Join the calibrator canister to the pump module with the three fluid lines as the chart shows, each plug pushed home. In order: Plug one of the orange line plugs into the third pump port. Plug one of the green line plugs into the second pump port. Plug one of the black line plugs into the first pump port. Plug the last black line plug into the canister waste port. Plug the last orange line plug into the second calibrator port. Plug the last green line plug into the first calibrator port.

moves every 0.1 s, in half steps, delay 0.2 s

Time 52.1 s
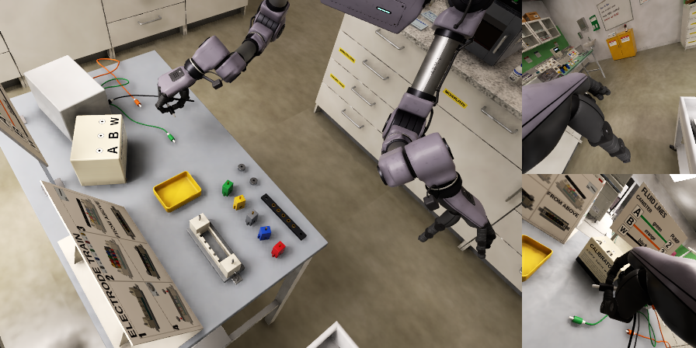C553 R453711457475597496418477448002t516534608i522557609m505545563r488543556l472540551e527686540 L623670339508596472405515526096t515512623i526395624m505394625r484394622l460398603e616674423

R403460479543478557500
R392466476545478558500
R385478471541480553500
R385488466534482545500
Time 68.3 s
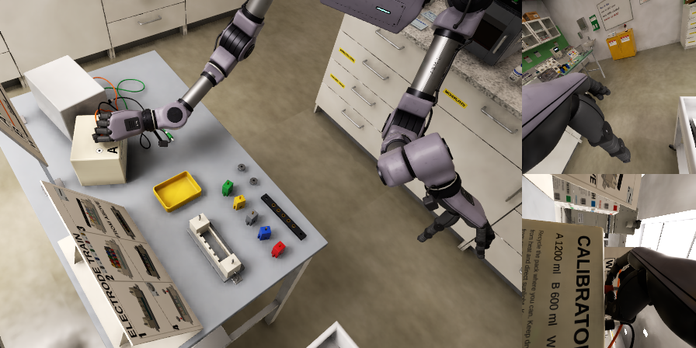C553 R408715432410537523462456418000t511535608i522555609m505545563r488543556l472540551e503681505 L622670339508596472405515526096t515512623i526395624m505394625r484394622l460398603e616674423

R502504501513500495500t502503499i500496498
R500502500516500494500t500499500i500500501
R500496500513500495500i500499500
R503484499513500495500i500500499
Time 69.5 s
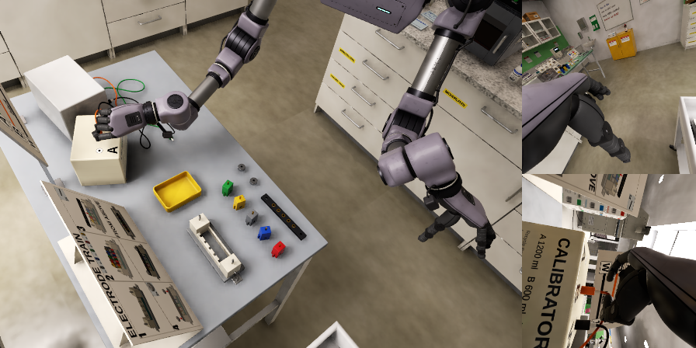C553 R411707431412538528460471413013t514526608i523566609m505543569r488542561l472539555e507682505 L623670339508596472405515526096t515512623i526395624m505394625r484394622l460398603e616674423

R527500495m500501502r500499503l500499503
R556502494499502497500
R585502508489504481500r500500501
R599502530477508464500
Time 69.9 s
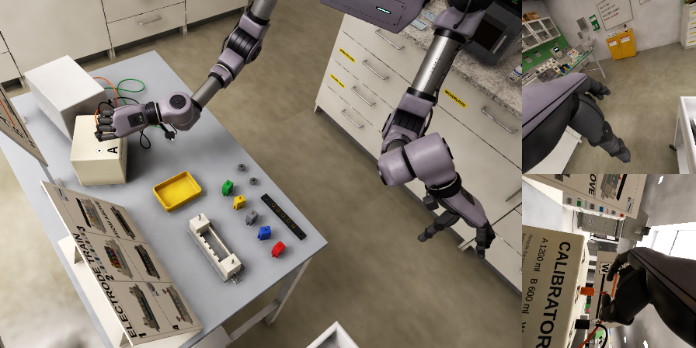C553 R415707430412538528460471413013t515526609i523566609m505543574r489540565l473538559e508683505 L623670339508596472405515526096t515512623i526395624m505394625r484394622l460398603e616674423

R586504551467510453500
R563508562466512448500
R539512566465512445500
R528518565465510445500
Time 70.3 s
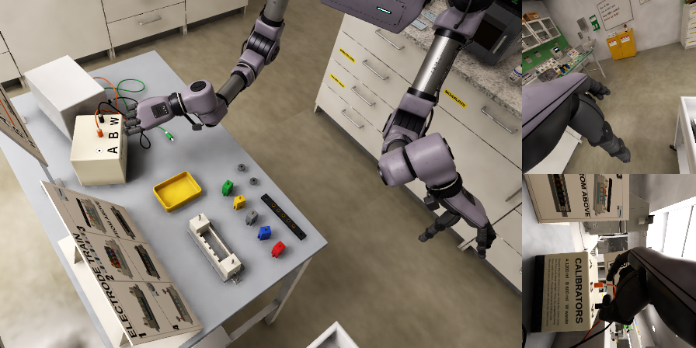C553 R434709437426564523448468421014t515526609i523566609m505544574r489540566l473538560e523687512 L623670339508596472405515526096t515512623i526395624m505394625r484394622l460398603e616674423

R523522567464510442500
R519526567464512442500
R512532566464512442500
R509538564465510443500
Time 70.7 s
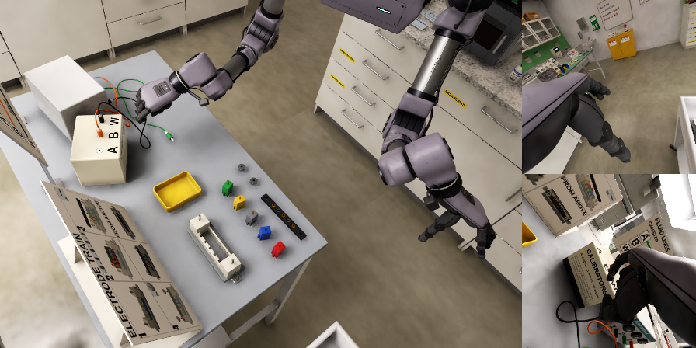C553 R441714450459591507431474433014t515526609i523566609m505544574r489540566l473538560e523687528 L623670339508596472405515526096t515512623i526395624m505394625r484394622l460398603e616674423

R504546564465510445500
R502558563464510442500
R499576562464510442500
R496588554466510446500
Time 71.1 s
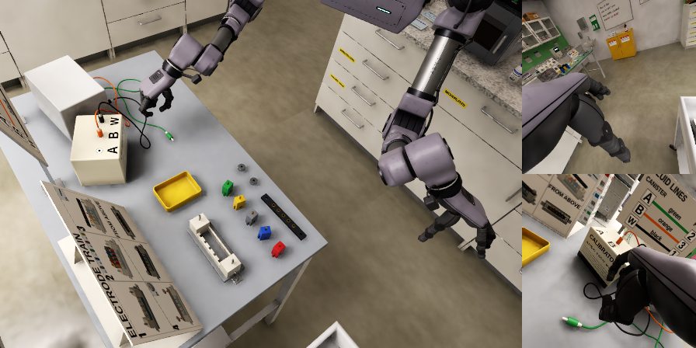C553 R444723462497599484418488444014t515526609i523566609m505544574r489540566l473538560e508677552 L623670339508596472405515526096t515512623i526395624m505394625r484394622l460398603e616674423

R497582538476508464500
R497564521486506482500
R499536506
hold
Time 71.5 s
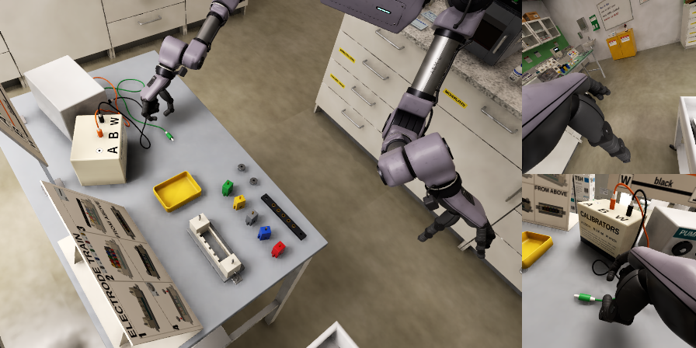C553 R445739471526590464414504449014t515526609i523566609m505544574r489540566l473538560e499667563 L623670339508596472405515526096t515512623i526395624m505394625r484394622l460398603e616674423

R498502499500500500500
hold
hold
R515508483
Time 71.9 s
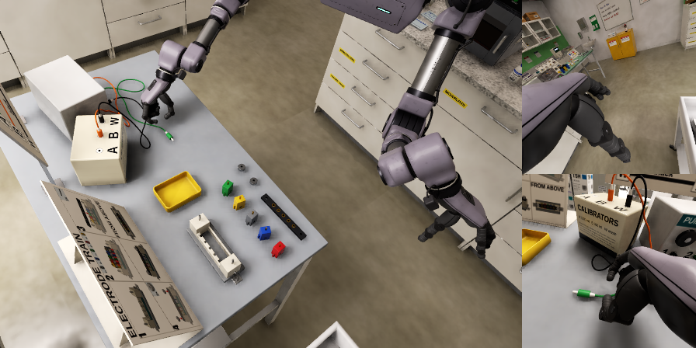C553 R445742471527589463414505450014t515526609i523566609m505544574r489540566l473538560e500668562 L623670339508596472405515526096t515512623i526395624m505394625r484394622l460398603e616674423

R530518466
R535534459
R527544467
R513544482
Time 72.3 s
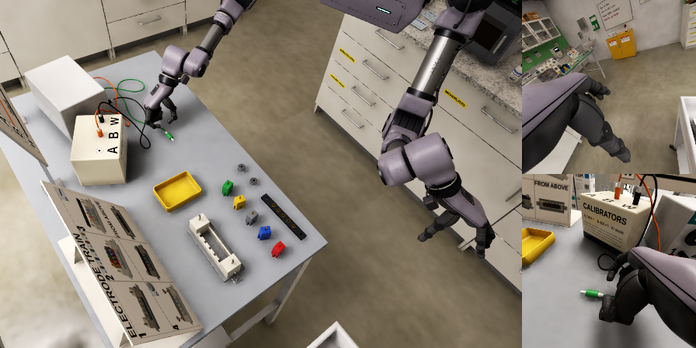C553 R449744467527589463414505450014t515526609i523566609m505544574r489540566l473538560e504672559 L623670339508596472405515526096t515512623i526395624m505394625r484394622l460398603e616674423

R505534494
R500518500
hold
hold
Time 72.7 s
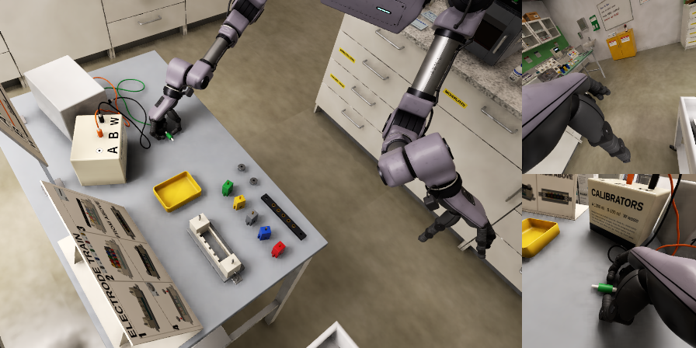C553 R451752463527589463414505450013t515526608i523566609m505544574r489540566l473538560e509678551 L623670339508596472405515526096t515512623i526395624m505394625r484394622l460398603e616674423

Rt500501500i500499500
Rt500505500i500495500
hold
Rt499504501i499495500
Rt499502501i499495500
Ri500495500
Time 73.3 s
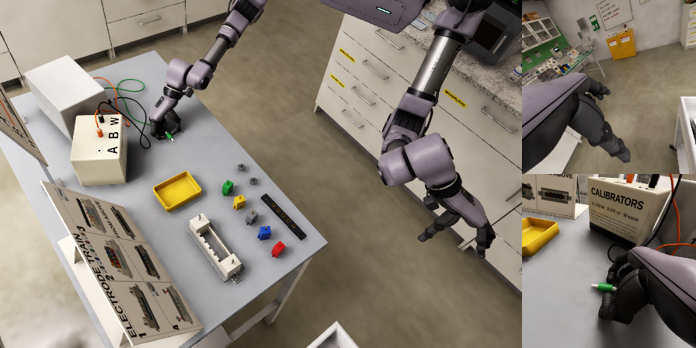C553 R451752464527589463414505450009t516529608i522562609m505544574r489540566l473538560e510678551 L623670339508596472405515526096t515512623i526395624m505394625r484394622l460398603e616674423

Rt499502500i499495500
Rt499503500i499495500
Rt499501500i500499499
Rt500504499i500496497m500500498r500500498l500500498
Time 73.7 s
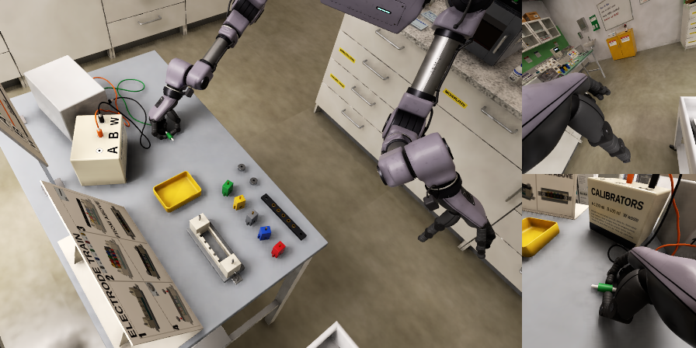C553 R451752463527589463414505450005t516531608i522557610m505544574r489540566l473538560e510678551 L623670339508596472405515526096t515512623i526395624m505394625r484394622l460398603e616674423

R501504503t500507497i499493495m500500497r500500497
Rt500508497m500500497l500500497
Rt500509498i499492496m500500497r500500497
Rm500500497r500500497l500500498
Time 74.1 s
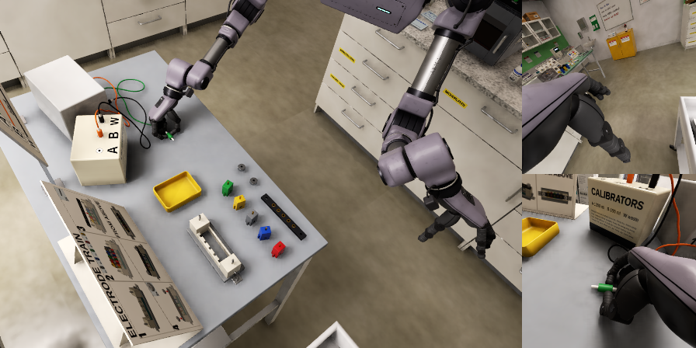C553 R451752463527589463414505450003t516532607i522556609m505544572r489540564l473538558e510678551 L623670339508596472405515526096t515512623i526395624m505394625r484394622l460398603e616674423

Rm500500497l500500498
Ri499492496m500500497r500500497l500500498
hold
R499502502t501508497m500500497r500501497l500501498
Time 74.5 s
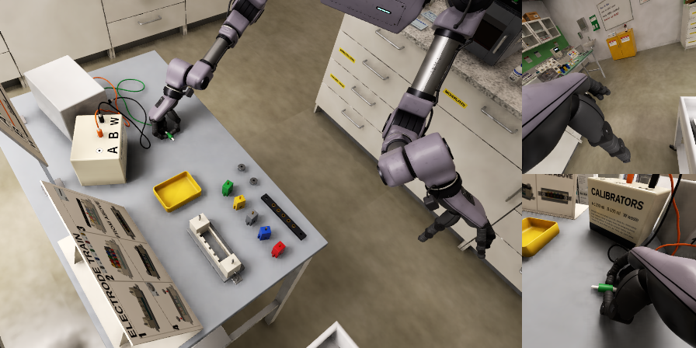C553 R451752464527589463414505450002t516533607i522555609m505544569r489540561l473538556e510678551 L623670339508596472405515526096t515512623i526395624m505394625r484394622l460398603e616674423

R499498502
R499492502m500500497r500501498l500501498
R499478502t501507498i499493496m500501498r500501498l500501498
R499466502t501504499i499495498m500501498
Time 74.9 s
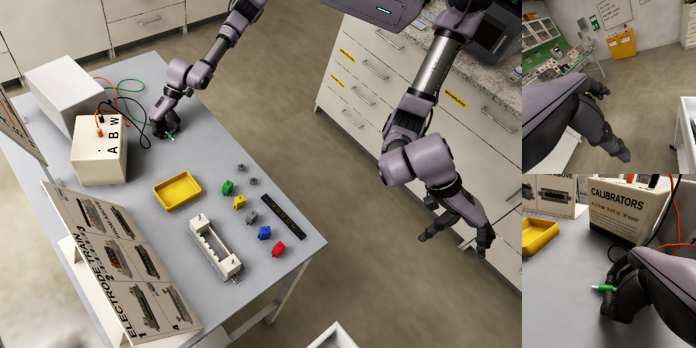C553 R451752464527589463414505450002t516533607i522555609m505544565r488541558l473539554e510678551 L623670339508596472405515526096t515512623i526395624m505394625r484394622l460398603e616674423

R500456500i500496498r500501499l500501499
R501454498t502503499m500500501r500501501
R500470500t502504498m500500501
hold
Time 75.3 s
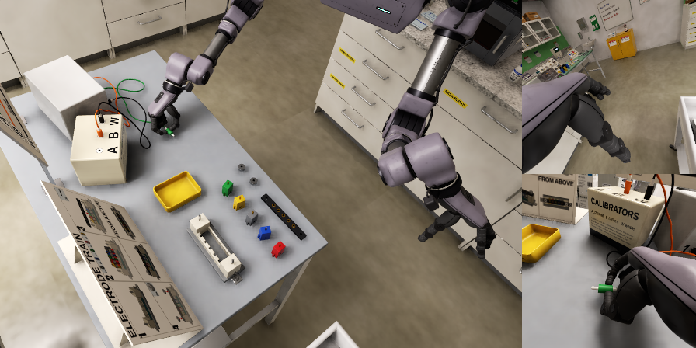C553 R451746464527589463414505450003t515532608i522555610m505545563r488542556l472540552e508676555 L623670339508596472405515526096t515512623i526395624m505394625r484394622l460398603e616674423

Rt501504499
hold
R501496498502500501500
R498470495506498510500
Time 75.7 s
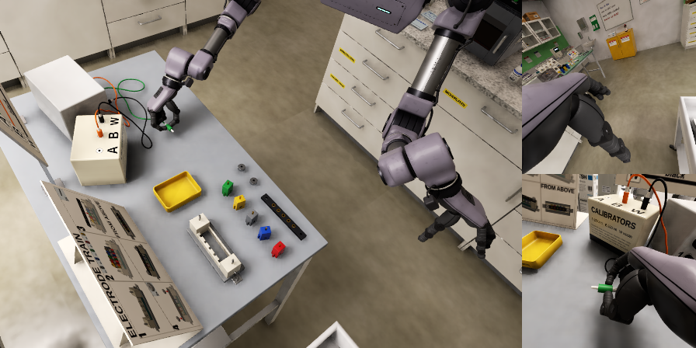C553 R451742464527589463414505450003t516532608i522555610m505545564r488543557l472540551e507674557 L623670339508596472405515526096t515512623i526395624m505394625r484394622l460398603e616674423

R495440488515496520500
R485416472526490537500t501505498
R475406455534488550500t501506498i499495497
R468412442537486556500t501507497i499494496m500500499r500500499
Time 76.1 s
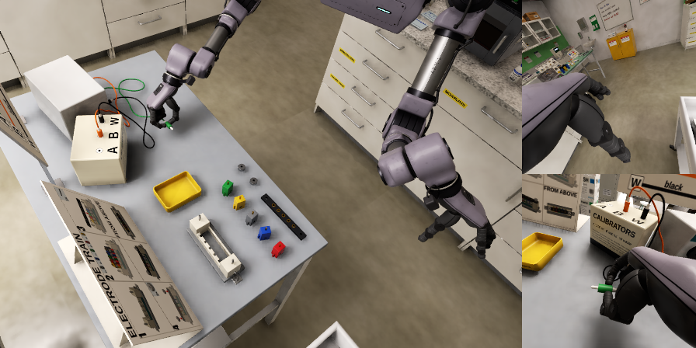C553 R450736463521592468414502449003t516532608i522555610m505545564r488543557l472540551e506674558 L623670339508596472405515526096t515512623i526395624m505394625r484394622l460398603e616674423

R465428440539486557500t501508497i499493496
R460442436541486558500
R458454435539486557500t502509496i499492495
R457462432539486557500l500500499
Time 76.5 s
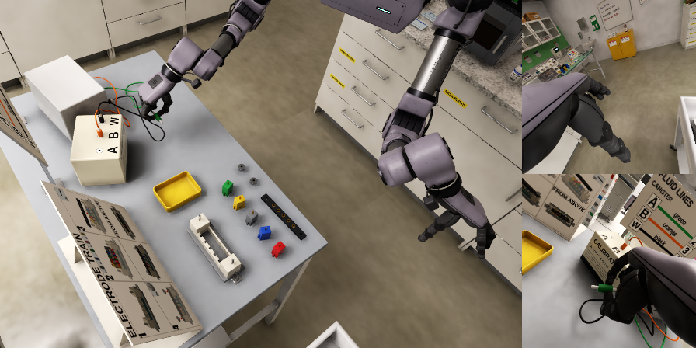C553 R443719454487599493422485439003t515532608i522555609m505545563r488543556l472540551e511682542 L623670339508596472405515526096t515512623i526395624m505394625r484394622l460398603e616674423

R452468430540486560500t502510496i499491495
R449476426540486560500
R443482421540486560500
R433490414539486557500
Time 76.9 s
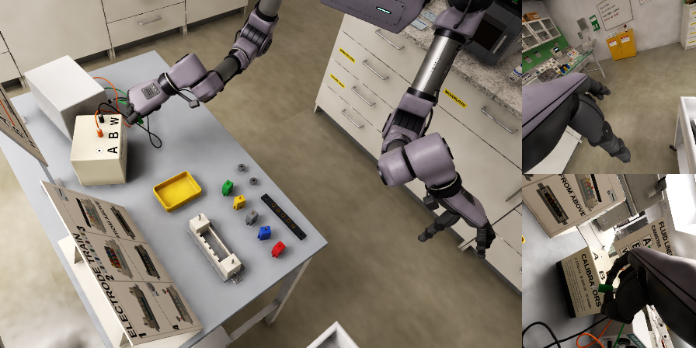C553 R432710442449585515436475427002t515533608i522555609m505545563r488543556l472540551e517686518 L623670339508596472405516526096t515512623i526395624m505394625r484394622l460398603e616674423

R425498412535486551500
R432506425524488536500
R449512449510492516500
R472512475502496505500
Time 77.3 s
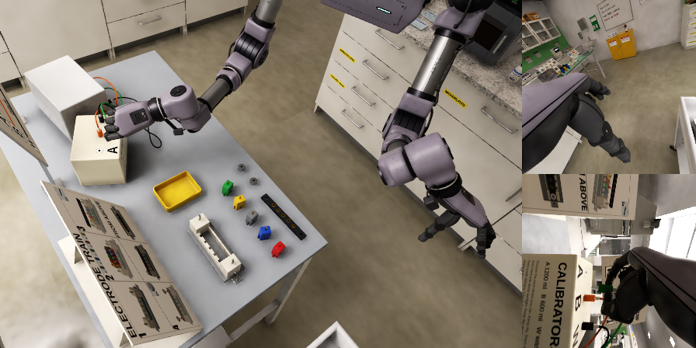C553 R418706425419551529454475415002t515533608i522555609m505545563r488543556l472540550e512682499 L623670339508596472405516526096t515512623i526395624m505394625r484394622l460398603e616674423

hold
R498504499t503508497i499492496
Rt503505498i500495498
Rl500500501
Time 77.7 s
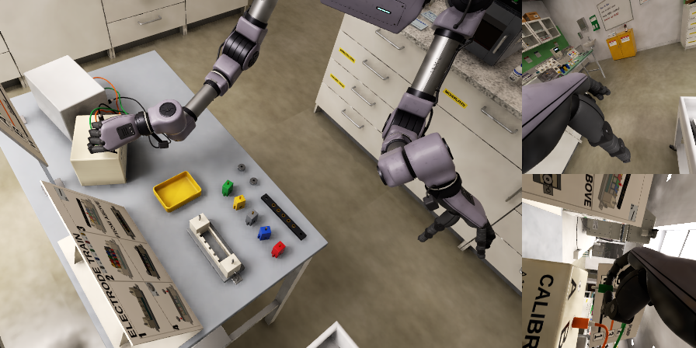C553 R410707418415543529458476413002t515533608i522555609m505545563r488543556l472540550e506678492 L623670339508596472405515526096t515512623i526395624m505394625r484394622l460398603e616674423

Rt502505498m500500501
R500508500502498496500r500500501
R500518500503498495500
R500522500503500495500
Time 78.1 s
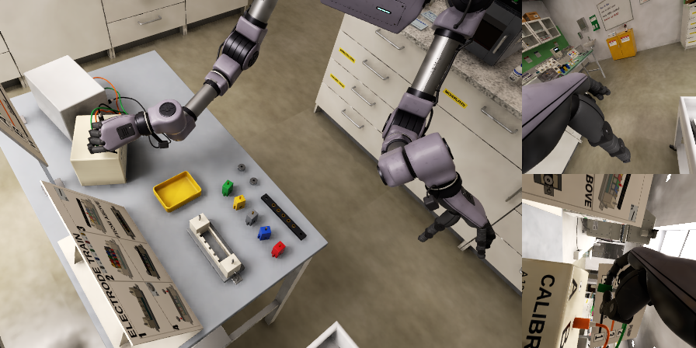C553 R410707418415543528458475412003t517532608i522555610m505545563r488543556l472540551e505678492 L623670339508596472405515526096t515512623i526395624m505394625r484394622l460398603e616674423

R500520500
R500516500
R500516500
R500512500
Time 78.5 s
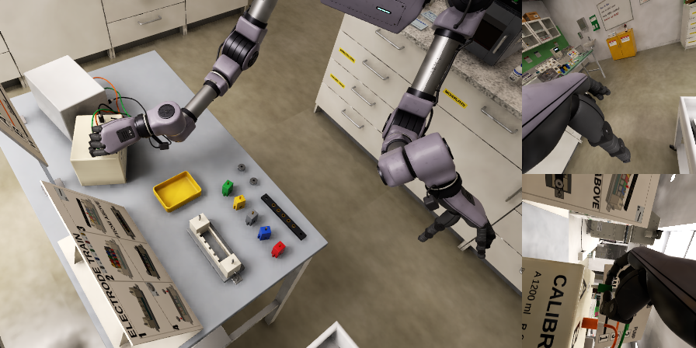C553 R410711418416546529458478412003t517532608i522555610m505545564r488543557l472540551e505678491 L623670339508596472405515526096t515512623i526395624m505394625r484394622l460398603e616674423

hold
Rt502507498i499493496r500500499
Rm500500499
Rt503509497i499491495
